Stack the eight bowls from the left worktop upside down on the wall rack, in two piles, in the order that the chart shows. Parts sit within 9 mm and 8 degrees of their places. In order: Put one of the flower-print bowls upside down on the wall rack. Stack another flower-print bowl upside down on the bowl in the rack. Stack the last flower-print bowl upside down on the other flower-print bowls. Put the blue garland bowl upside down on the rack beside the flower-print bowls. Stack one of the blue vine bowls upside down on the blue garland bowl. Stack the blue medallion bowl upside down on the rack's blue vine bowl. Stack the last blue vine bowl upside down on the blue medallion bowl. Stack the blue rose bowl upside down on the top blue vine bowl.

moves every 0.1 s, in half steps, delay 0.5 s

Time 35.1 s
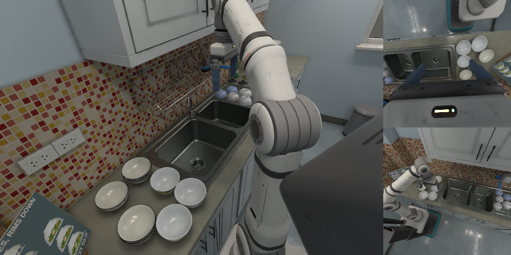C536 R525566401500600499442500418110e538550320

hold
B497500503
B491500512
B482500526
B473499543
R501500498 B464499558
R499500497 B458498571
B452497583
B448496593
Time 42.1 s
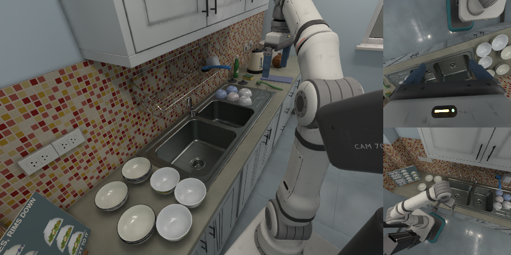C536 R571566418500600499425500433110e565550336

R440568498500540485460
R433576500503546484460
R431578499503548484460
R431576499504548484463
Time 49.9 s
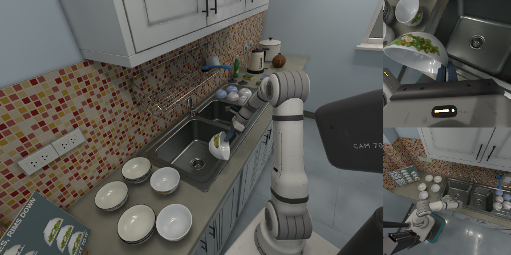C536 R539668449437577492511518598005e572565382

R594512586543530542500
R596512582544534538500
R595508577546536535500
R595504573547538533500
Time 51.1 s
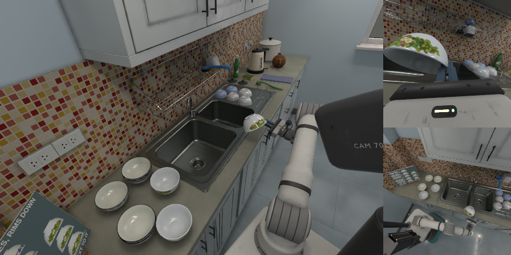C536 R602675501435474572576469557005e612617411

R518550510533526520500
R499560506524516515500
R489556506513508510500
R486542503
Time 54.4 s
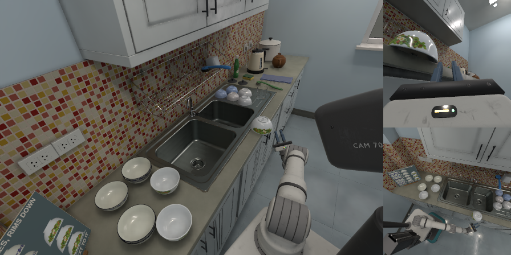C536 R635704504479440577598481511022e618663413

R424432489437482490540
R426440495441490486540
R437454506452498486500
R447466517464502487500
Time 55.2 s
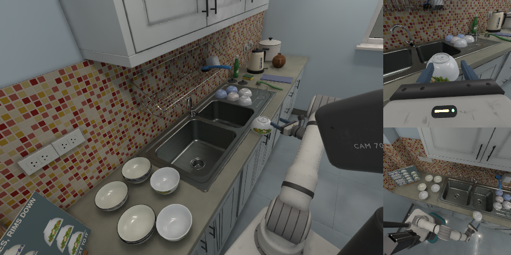C536 R617677496455521587589501546076e611592397

hold
hold
R493508512
R486516527
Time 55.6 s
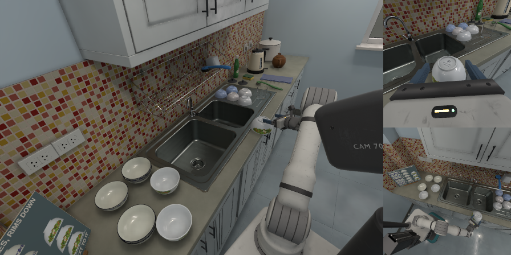C536 R611675501457532584589502545089e604588397

R481522535
R480524537
R481522533
R486518527
R491510516
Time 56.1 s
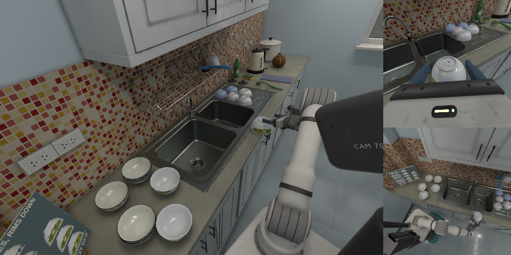C536 R610676502457532584589502545089e604590399

R496504509
R498502504
hold
R500500500500500500464
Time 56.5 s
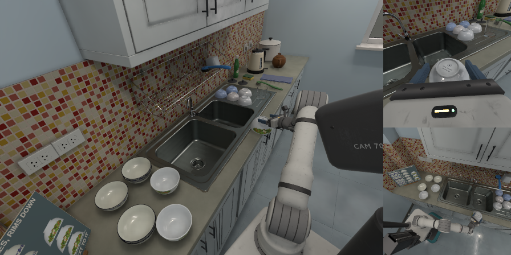C536 R606681510457532584589502545089e602595404

hold
hold
hold
hold
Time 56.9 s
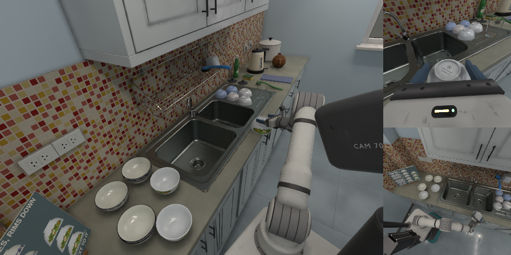C536 R605682512457532584589502545089e602596405

hold
hold
hold
hold
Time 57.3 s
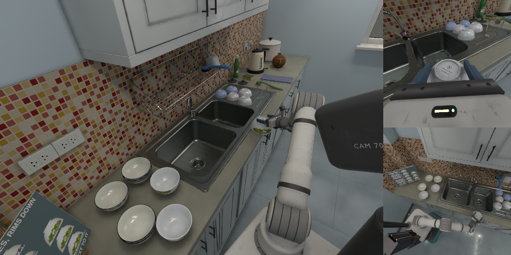C536 R605682512457532584589502545073e602596405

R500492500
R497484501
R493474501
R488468502
R488468502
R491476501
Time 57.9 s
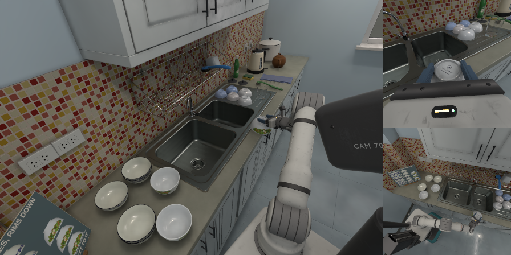C536 R605682512457532584589502545066e602596405

R496486500
R497494501
hold
hold
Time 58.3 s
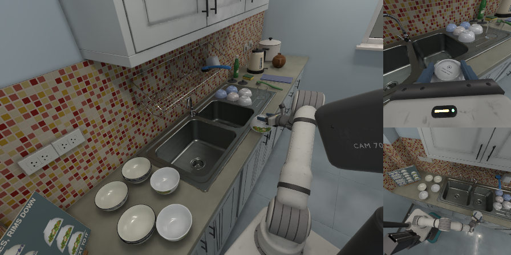C536 R603677512457532584589502545066e600592403

R492482499
R479462498
R462438497500496500500
R446424499500492500500
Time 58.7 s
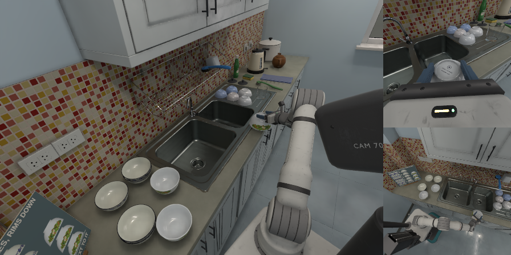C536 R602675512457532584589502545066e599591402

R426410499500488500500
R411402499500486500500
R403400498500484500500
R403402498498482499500
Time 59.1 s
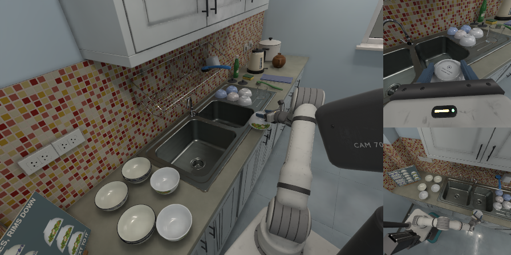C536 R599670512456532584589502545066e596586400

R401404497498484499500
R400404499498486499500
R400404499500488500500
R400404499501488498500
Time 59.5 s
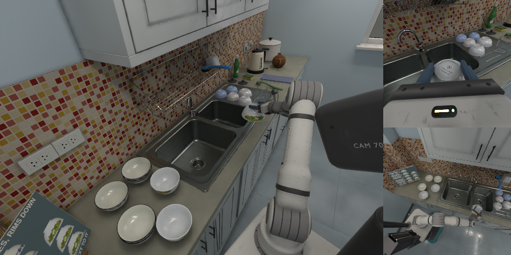C536 R583651512449532580585502553066e587576393

R399406496501488498500
R396408495501488498500
R391414495503488499500
R387422495503488499500
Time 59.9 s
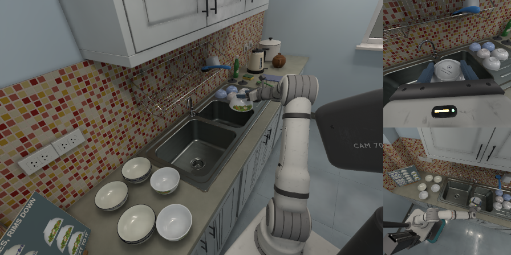C536 R562631512441534573578503562066e577569386

R382432496502486501500
R378442496500486500500
R373454502500484500500
R369464512501484498500
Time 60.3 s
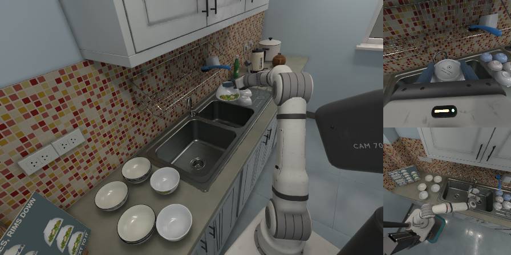C536 R540611511436535568573501568066e569565382

R370476525501486498500
R372488535500490500500
R383502539499494502500
R397516543
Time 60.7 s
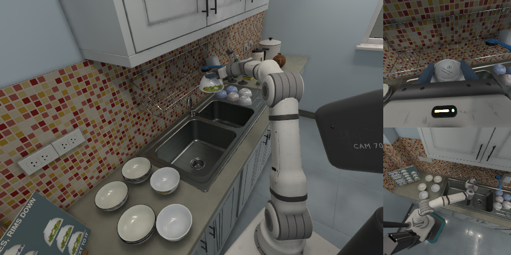C536 R515598511429535561566500575066e561566383

R419528537502498501500
R437536530
R464536519
R480532511
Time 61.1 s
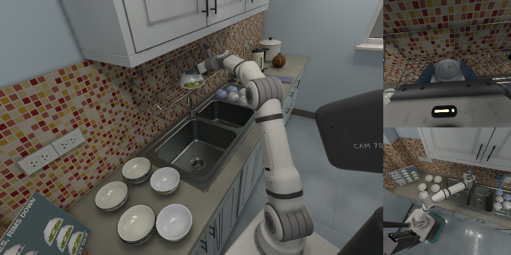C536 R487594516425536555559500581066e550576395

R494518504
hold
hold
hold
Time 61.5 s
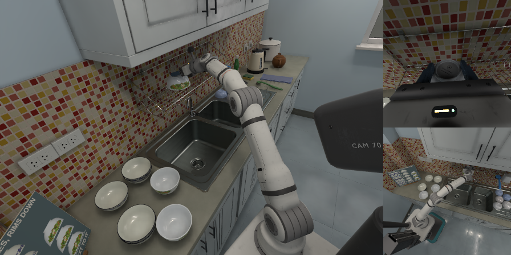C536 R470600524424536554557500582066e542587403

hold
hold
R503496499
hold
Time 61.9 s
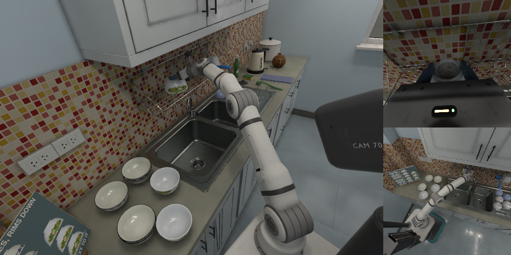C536 R469604525424536554558500582066e541588404

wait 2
R498512499
R496526498
R498536499
R501534498
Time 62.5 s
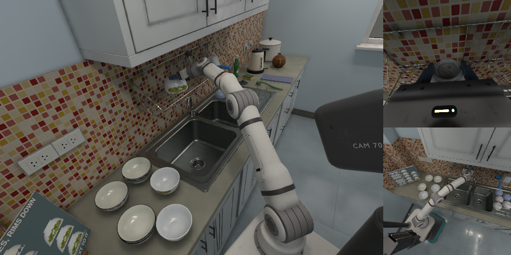C536 R469604525424536554558500582066e542588404

R501530498
R501524498
R500520500
R500512500
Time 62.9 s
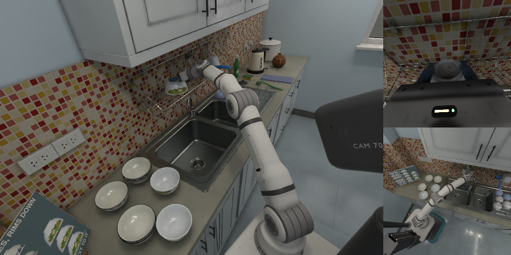C536 R468609525424536554558500582066e541588404

hold
R501500498
hold
hold
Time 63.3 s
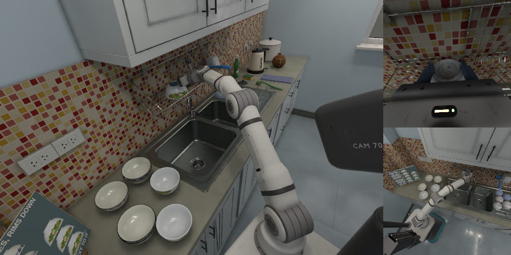C536 R468614525424536554558500582066e541588404

R500500500500500500518
hold
hold
hold
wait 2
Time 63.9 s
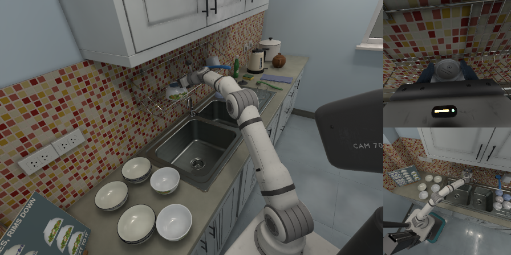C536 R469615524424536554558500582066e541588404

R503498497
R515490489
R527480477
R537470455500496496500
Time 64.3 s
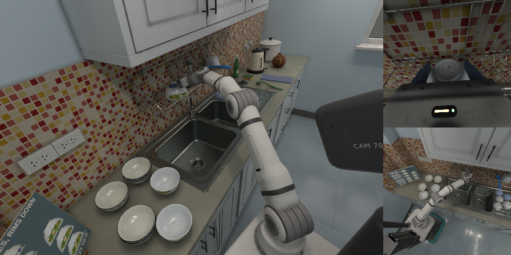C536 R468615524424536554558500582084e541588404

R536468431498492488500
R518476401497484477500
R497490375493478466460
R482506364491476459460
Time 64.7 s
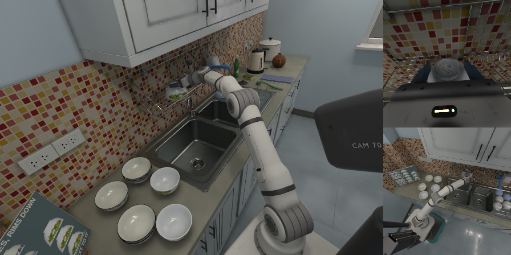C536 R471614522424536554558500582084e543584402

R481518361491476455460
R484528363490476452500
R486534364489476450460
R487540366489476450462
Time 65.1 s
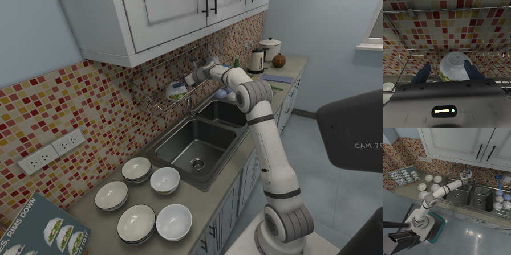C536 R475609503425548545548494587084e547571388

R489544367489478450500
R486548370488478451500
R483552371487478453500
R478556373486480455500
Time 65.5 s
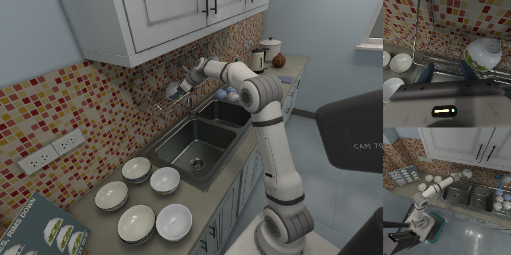C536 R472614474439574529529486595056e546562372

R474556376488480456500
R474556378488480456500
R475558381486480455500
R477558381486478455500
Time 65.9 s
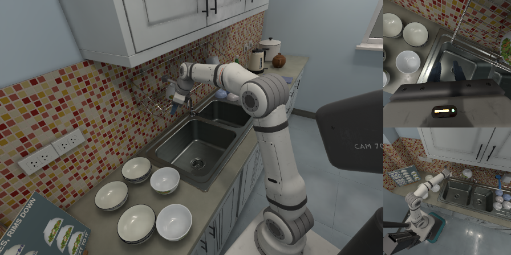C536 R470624446464592515509487599027e543558361

R478556382488478456500
R481556381489478454500
R483556382491478450500
R486558385491478449500
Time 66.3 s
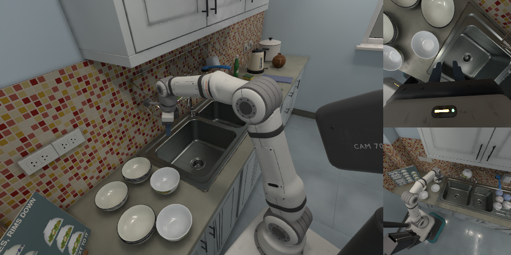C536 R464636420494600504491495600027e535558356

R489558389494478447500
R497562401496480453500
R503566416498484460500
R511564439497488471500
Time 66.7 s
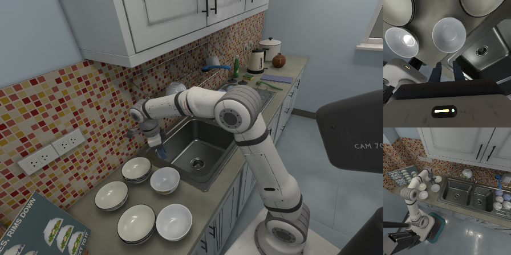C536 R461648395529596499476508597027e522563353

R515560461497492481500
R515548476499496491500
R512536488
R509520495500500500500
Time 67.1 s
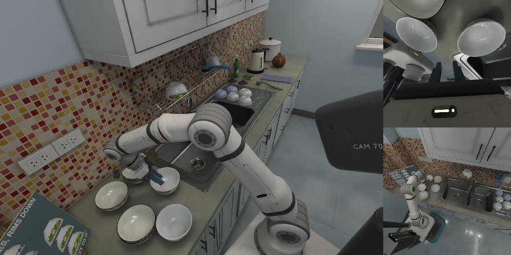C536 R460661374560580503467521592027e505572348

hold
R500500500
hold
hold
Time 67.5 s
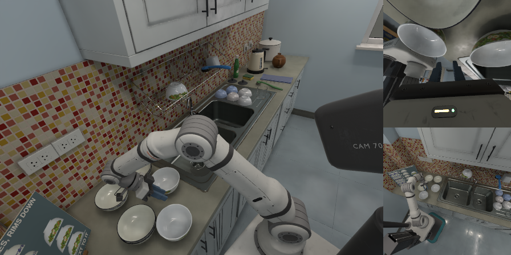C536 R462671368567574506465524591027e499577346

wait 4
R502518494
R508538491
R513550490
R514548493
R514542493
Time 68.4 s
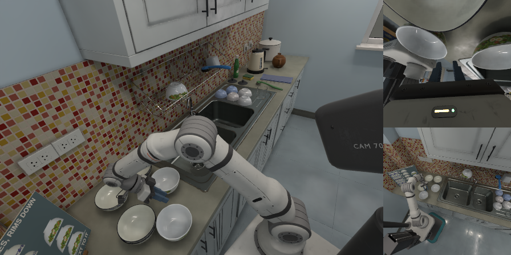C536 R463672368567574505466524591027e499577346

R510532496
R510522498
R505514498
R503506499
